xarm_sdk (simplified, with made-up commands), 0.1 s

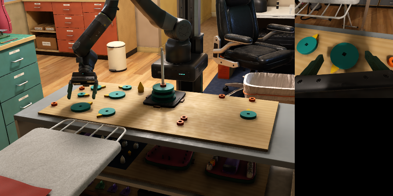R 671 -263 62, 75 23 -62, 29 -96 0, 106. Base. Camera 1922 642 662, -84 -38 -38, -40 92 -5
arm.set_servo_cartesian([670.5, -263.0, 62.4, -179.6, -52.0, 16.5])
arm.set_gripper_position(821)
base.move(0.0, 0.0, 0.0)

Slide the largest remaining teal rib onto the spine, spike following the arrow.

arm.set_servo_cartesian([673.1, -262.6, 57.4, -179.6, -52.0, 16.4])
